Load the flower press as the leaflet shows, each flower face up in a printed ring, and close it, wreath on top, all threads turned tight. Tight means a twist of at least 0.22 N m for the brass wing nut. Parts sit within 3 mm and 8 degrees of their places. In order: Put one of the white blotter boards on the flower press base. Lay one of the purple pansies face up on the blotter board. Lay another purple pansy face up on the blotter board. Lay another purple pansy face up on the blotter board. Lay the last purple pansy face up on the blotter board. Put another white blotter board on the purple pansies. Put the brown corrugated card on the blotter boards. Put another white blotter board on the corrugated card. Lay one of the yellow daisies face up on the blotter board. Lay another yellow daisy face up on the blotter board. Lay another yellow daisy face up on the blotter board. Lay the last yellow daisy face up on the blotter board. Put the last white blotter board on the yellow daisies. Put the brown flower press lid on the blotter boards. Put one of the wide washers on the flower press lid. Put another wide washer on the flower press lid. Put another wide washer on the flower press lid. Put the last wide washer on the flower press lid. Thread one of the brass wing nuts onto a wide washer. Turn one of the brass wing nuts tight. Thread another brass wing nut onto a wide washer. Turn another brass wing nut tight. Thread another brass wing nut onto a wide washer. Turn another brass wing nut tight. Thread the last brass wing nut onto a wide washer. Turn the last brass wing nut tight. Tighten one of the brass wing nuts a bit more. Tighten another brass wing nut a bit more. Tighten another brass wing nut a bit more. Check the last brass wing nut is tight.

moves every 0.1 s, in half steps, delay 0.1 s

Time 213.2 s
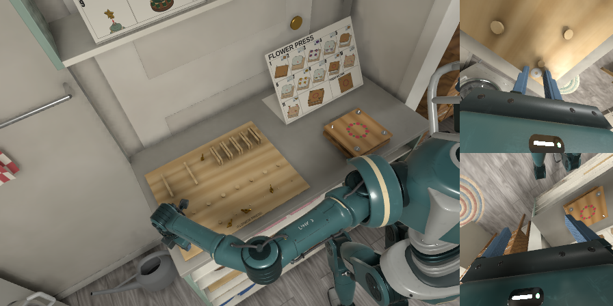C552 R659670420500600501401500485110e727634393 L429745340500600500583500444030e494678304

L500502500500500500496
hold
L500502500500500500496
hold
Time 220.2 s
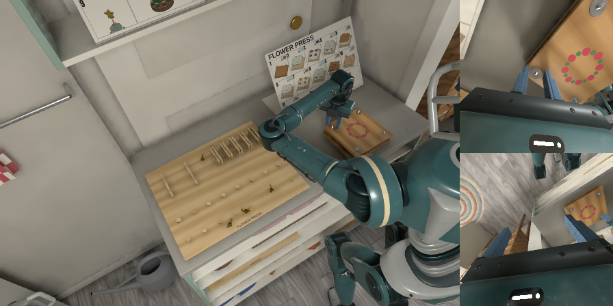C552 R659670420500600500401500485110e727634394 L570734448500600500583500444029e510687404

hold
L500500500499500502496
hold
L500500500500500500496
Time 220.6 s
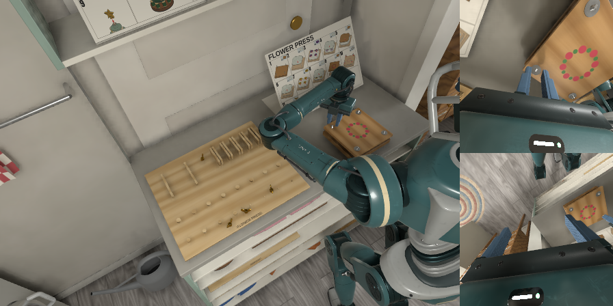C552 R659670420500600501401500485110e727634394 L570730448499600500583501444021e510686404

hold
L500500500500500500496
hold
hold
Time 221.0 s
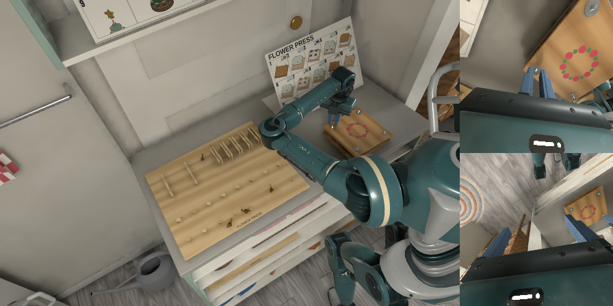C552 R659670420500600501401500485110e727634394 L570730448499600500583501444013e510686404

L500502500
L500506500
L500510500
L500510500500500500503
L500512500
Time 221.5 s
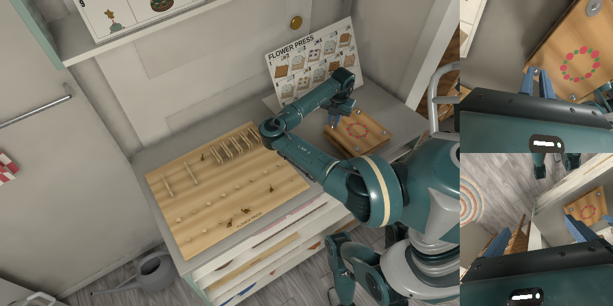C552 R659670420500600501401500485110e727634394 L570732448499600500583501444013e510686404

L500512500500500500496
L500510500500500500513
L500506500
hold
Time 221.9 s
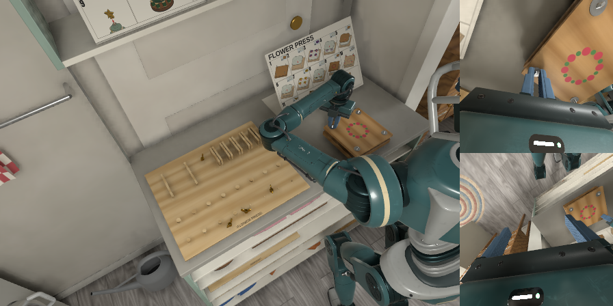C552 R659670420500600501401500485110e727634394 L570734448499600500583501444011e510687404

hold
hold
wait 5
L500482500
L495468494500498500496
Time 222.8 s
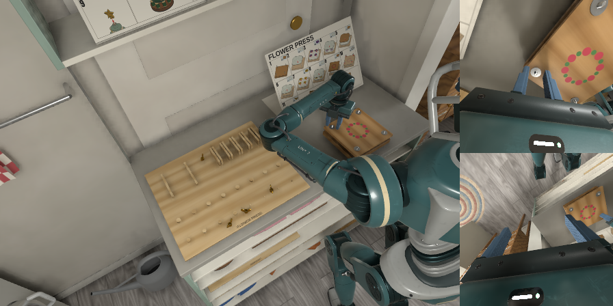C552 R659670420500600501401500485110e727634394 L570734448499600500583501444029e510687404

L462478463498488499500e459486464
L428498432498478499500e429494430
Re500502500 L410506416500472500500e418500405
L411508415500470500500e425502395
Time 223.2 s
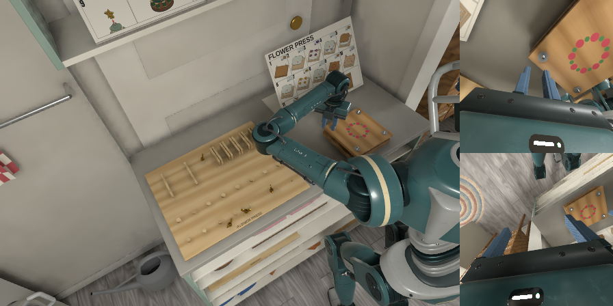C552 R659670420500600500401500485110e727635393 L564730443500600500586500449025e502685396

L411506415500468500500e431498383
L411510415498470499500e443494376
L409506413498470499500
L411508415498470499500
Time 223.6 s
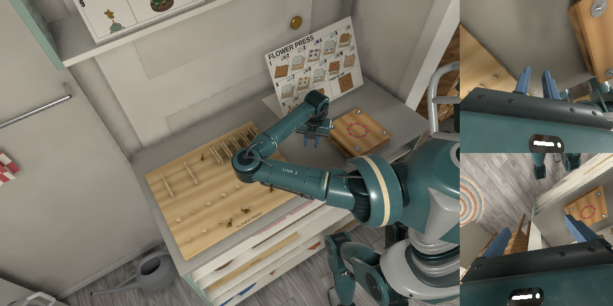C552 R659670420500600501401500485110e727634394 L542732422500600501596500473025e487684371

L413506416500470500500
L411506415499470502500
L411506417497472500500
L415510420498472499500
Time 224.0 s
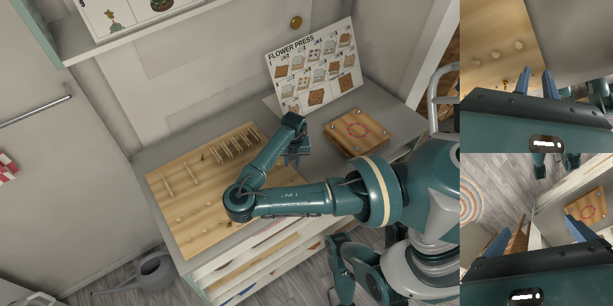C552 R659670420500600500401500485110e727634394 L525733405500600501600500493025e483681339

L428518432500474500500
L444524448500480500500
L468516472
L490506490499498502500
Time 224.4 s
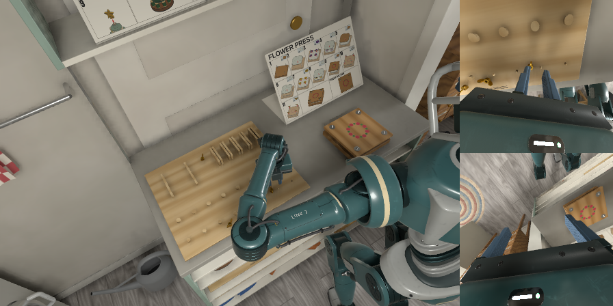C552 R659670420500600500401500485110e727634394 L507737388501600501599499514025e489676315

hold
L500500500
hold
hold
hold
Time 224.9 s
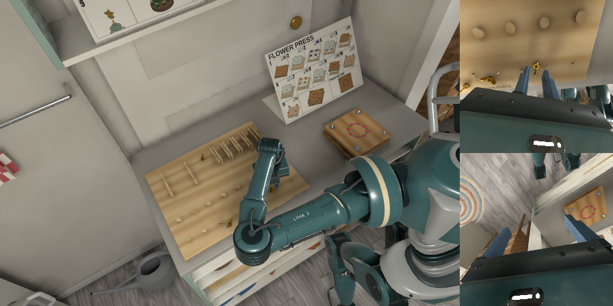C552 R659670420500600501401500485110e727634394 L505737387500600500599500515025e489676313

L499514502500498500487
L499528502
L499530502
L500522500
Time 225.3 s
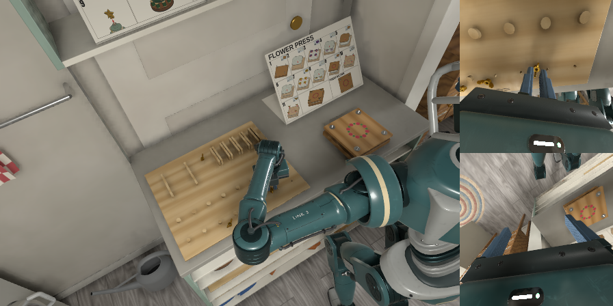C552 R659670420500600501401500485110e727634394 L505741387500600500599500516012e489676314

L500512500
hold
hold
L500500500500500500488
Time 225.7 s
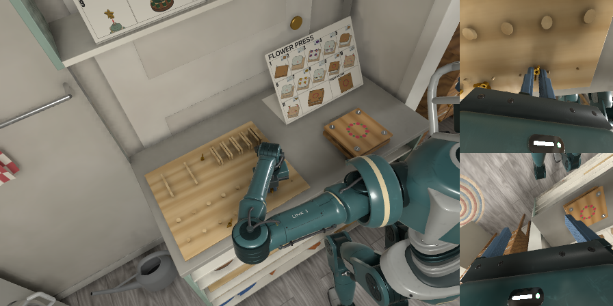C552 R659670420500600501401500485110e727634394 L505743387500600500599500516012e489676315

hold
hold
hold
hold
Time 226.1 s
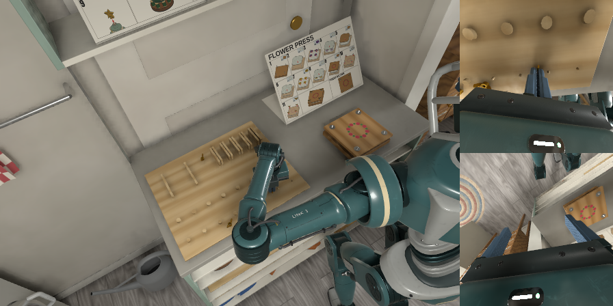C552 R659670420500600501401500485110e727634394 L505743387500600500599500516002e489676315

hold
L500472500
L508446503500498500500
L545454520500486500500
L587480537500474500500
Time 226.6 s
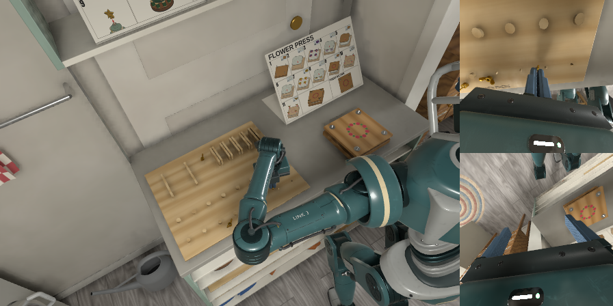C552 R659670420500600501401500485110e727634394 L507736388500600501598500518002e489676314

L605490545497468500500
L608490545498466499500
L609490543500464500500
L606492544500464500500e497520645
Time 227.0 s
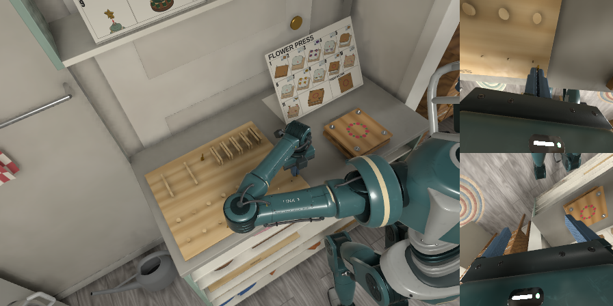C552 R659670420500600501401500485110e727634394 L530734397500600500591500541002e483680335

L608490545500466500500
L607490546500466500500
L608490545498466499500
L608490545501464498500
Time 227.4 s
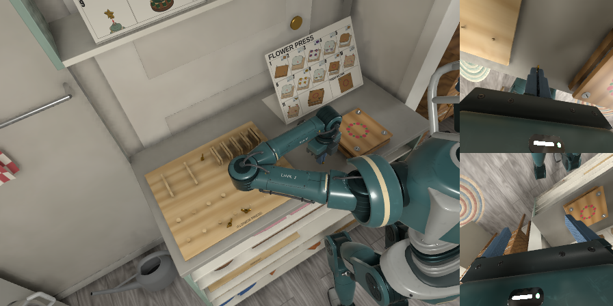C552 R659670420500600501401500485110e727634394 L553732407499600500578501563002e486685368

L606490544501466498500e572500623
L610490546500466500500e584494616
L610488546500466500500e593492603
L606490544501466498500e596492586
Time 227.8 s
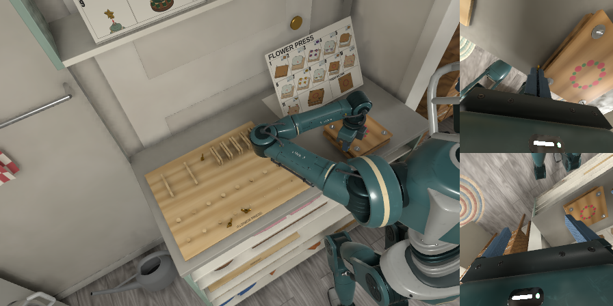C552 R659670420500600501401500485110e726635394 L577729417499600500559501581002e503685397

L608490545501466498500
L607490546501466498500
L607490546501466498500
L602492543500466500500
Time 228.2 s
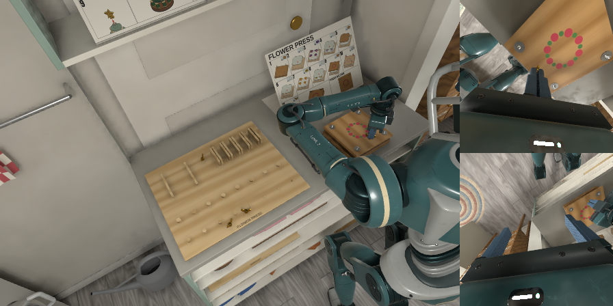C552 R659670420500600501401500485110e726635394 L601727427499600500537500593002e525683414

L587502537500472500500
L565514529501480498500
L536512518501488498500
L511506508
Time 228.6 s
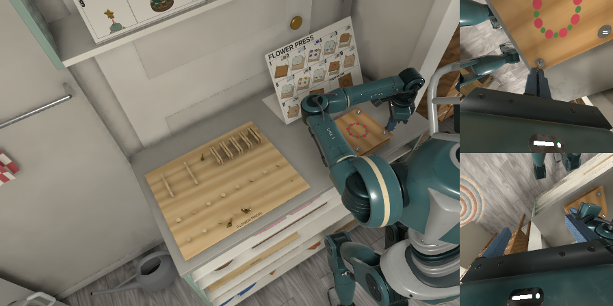C552 R659670420500600501401500485110e726635393 L618728434499600499518501598002e544682421

hold
L498500499501500498500
L500500500
hold
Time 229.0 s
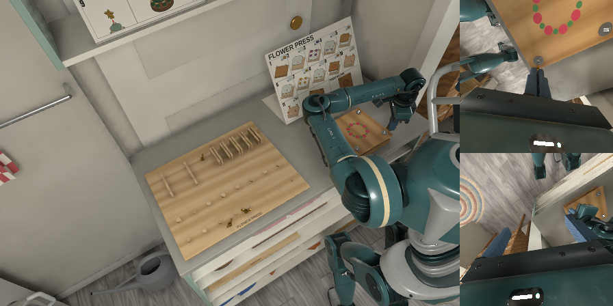C552 R659670420500600501401500485110e727635393 L618728435500600500517500598002e545682421

hold
L486506502
L475510504
L480508503
L493502503
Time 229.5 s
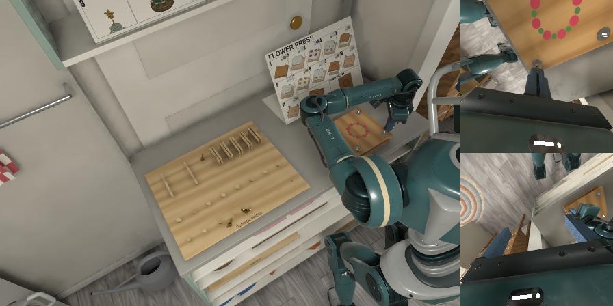C552 R659670420500600501401500485110e727635393 L616730435500600500517500598002e542683420

hold
hold
hold
L501504498
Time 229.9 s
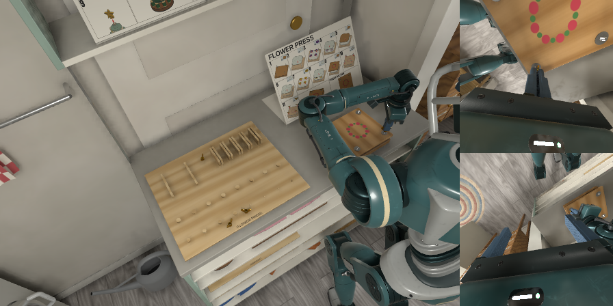C552 R659670420500600501401500485110e727635393 L615730436500600500517500598002e542683420

L501508498
L501510498
L500508500
hold
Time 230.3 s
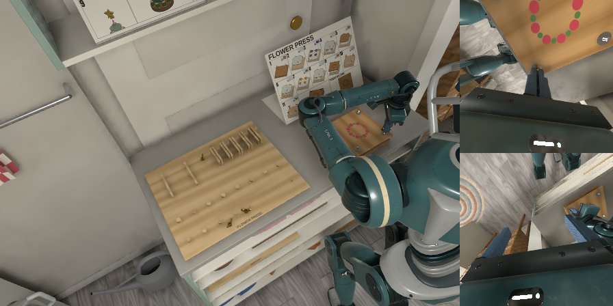C552 R659670420500600501401500485110e727635394 L615731435500600500517500598002e542684420

hold
L500502500498548499500
L500504500498598499500
L502504501500616500500
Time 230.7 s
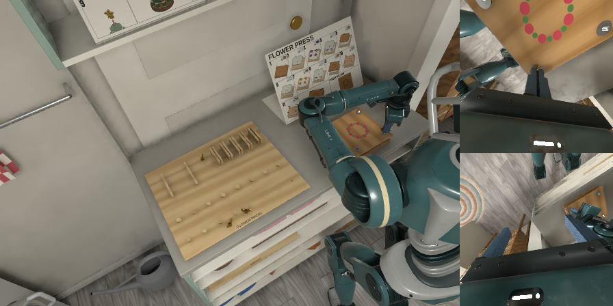C552 R659670420500600501401500485110e727635393 L615732435500600500541500591002e542684420

L502504501501618498500
L502504501500618497500
L502504501500618500500
L502504501500618500500
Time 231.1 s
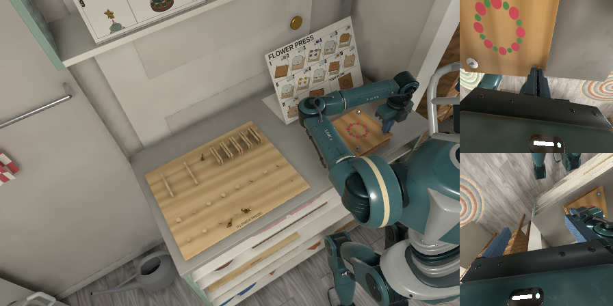C552 R659670420500600501401500485110e727635393 L615732435499600500596501527002e542684420

L503504502500618497500
L503504502500620497500
L503504502501620498500
L503504502500618500500
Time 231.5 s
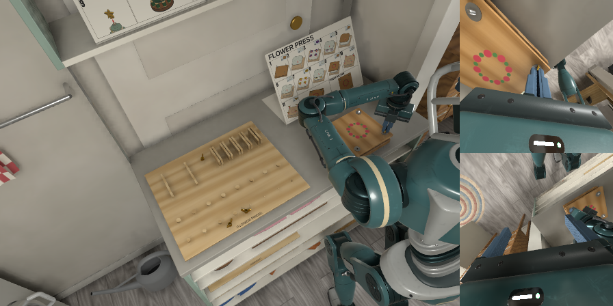C552 R659670420500600501401500485110e727635393 L615732435500600500588500452002e542683420

L504504501500616500500
L504504501501618498500
L504504501500618497500
L504504501498618499500
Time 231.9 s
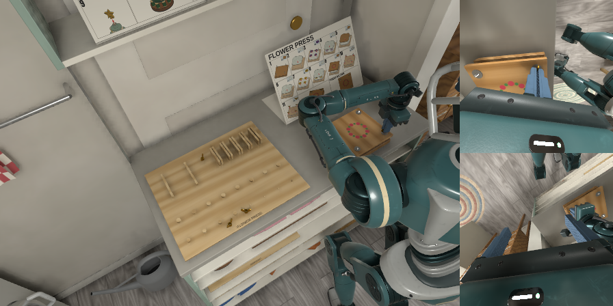C552 R659670420500600501401500485110e727635394 L615732435499600501507501400002e542683420

L504504501500618497500
L504504501500620497500
L504504498501620498500
L504504498500618497500
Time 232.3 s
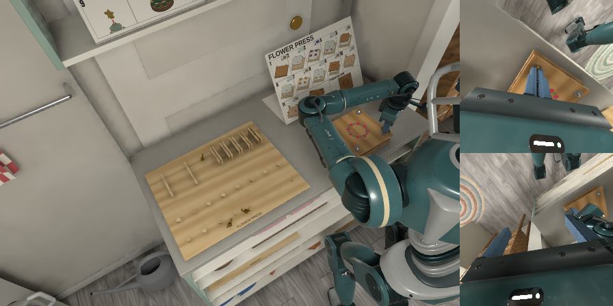C552 R659670420500600501401500485110e727635394 L615732436499600500427500431002e542683420

L504504498498618499500
L504504498500618500500
L504504498498618499500
L501504498498618499500
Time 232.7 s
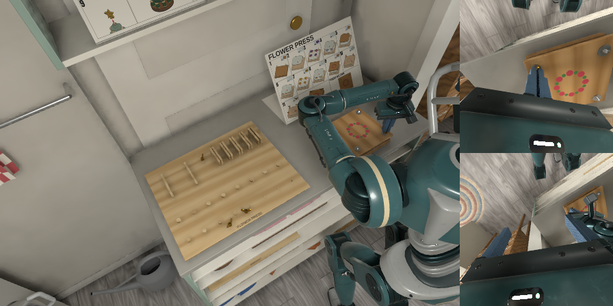C552 R659670420500600501401500485110e727635394 L615732436500600501401500512002e541683420

L501504498500618500500
L501504498500618500500
L501504498500610500500
L501504498498568499500
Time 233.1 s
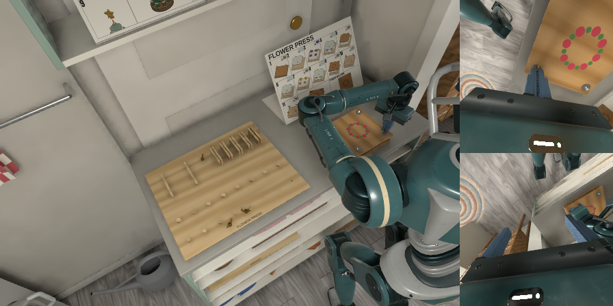C552 R659670420500600501401500485110e727635393 L615732436500600500446500584002e541683420

L501504498498524499500
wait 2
L501504498500500500500
L501502498500500500520
hold
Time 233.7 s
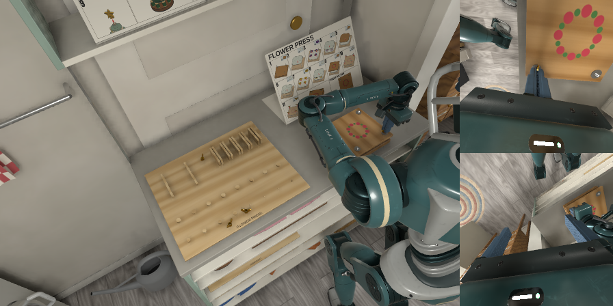C552 R659670420500600501401500485110e727635393 L615732436500600500464500593002e541683420

hold
L499502502
hold
hold
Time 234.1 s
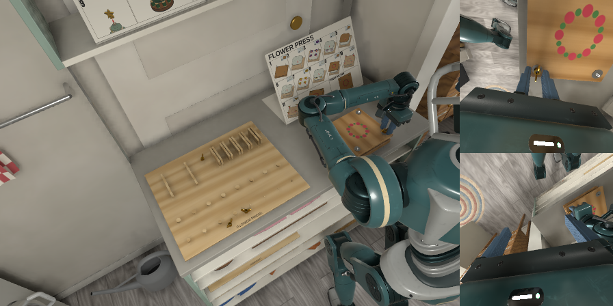C552 R659670420500600501401500485110e727635393 L615732435500600500464500593022e541683420

L500500500500492500519
L500498500500452500500
L502498501500406500500
L502498501500384500500
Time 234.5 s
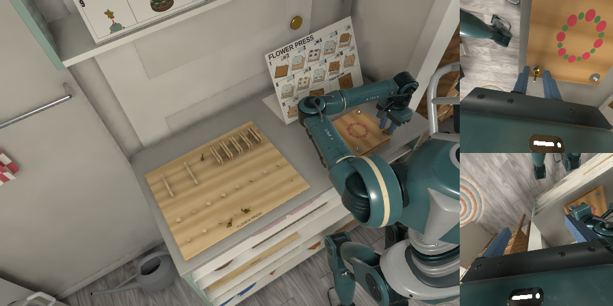C552 R659670420500600501401500485110e727635393 L615732435500600500450500587033e541683420

L500500500500382500500
L500500500500382500500
L500500500500382500500
L500500500500382500500
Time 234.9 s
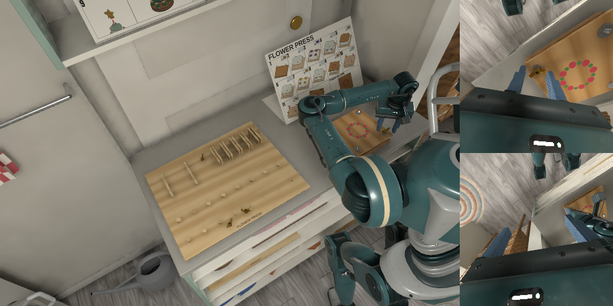C552 R659670420500600501401500485110e727635393 L615732436500600500401500517041e541683420

L500500500498382499500
L500500500498382499500
L500500500499382502500
L500500500499382502500
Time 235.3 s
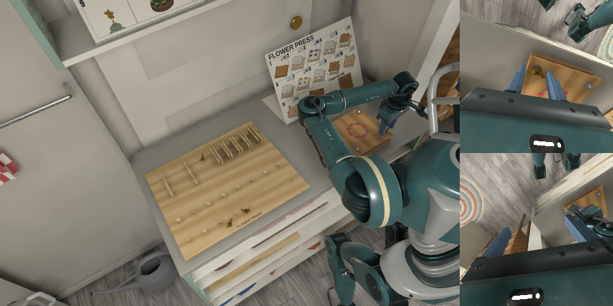C552 R659670420500600501401500485110e727635393 L615732436501600500425501434041e541683420

L500500500500384500500
L498500499500384500500
L500500500500382500500
L500500500500382500500
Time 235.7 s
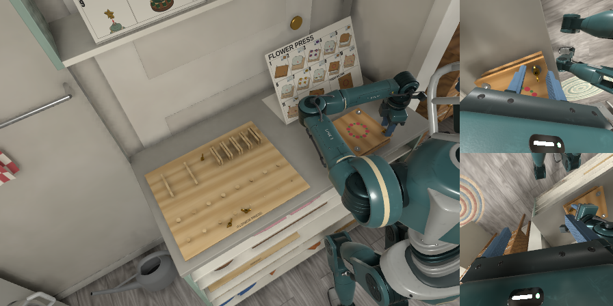C552 R659670420500600501401500485110e727635393 L615732435500600500504500400041e542683420

L500500500500382500500
L500500500500382500500
L500500500500382500500
L500500500499380502500
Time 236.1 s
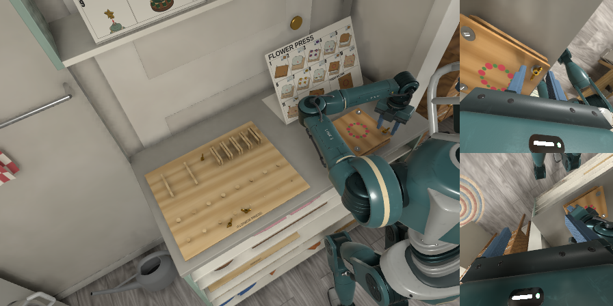C552 R659670420500600501401500485110e727635393 L615732436500600500580500440041e542683420

L500500500499382502500
L500500500500384500500
L500500500500382500500
L500500500500380500500
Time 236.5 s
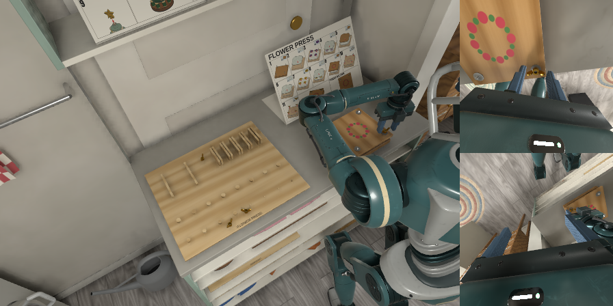C552 R659670420500600501401500485110e727635394 L615732436500600500597500524041e542683420

L501500498500382500483
L501500498500382500500
L500500500500390500461
L499500502498432499500
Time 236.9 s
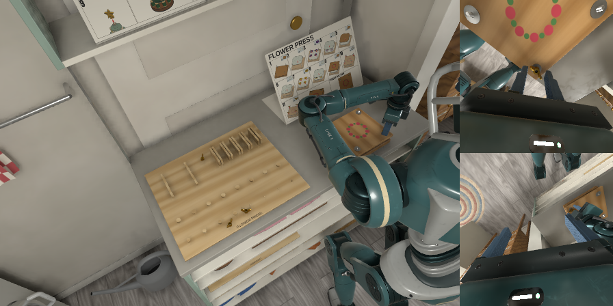C552 R659670420500600501401500485110e727635394 L615732435500600500541500591030e542683420

hold
L500502500500496500500
hold
hold
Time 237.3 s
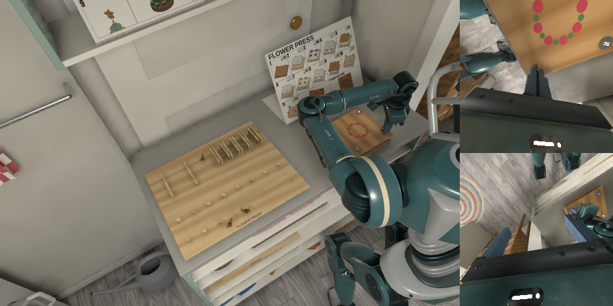C552 R659670420500600501401500485110e727635393 L615732435501600500512500599003e541683420

L500502500499510502500
L500502500500550500500
L500502500500594500500
L500502500502616501500
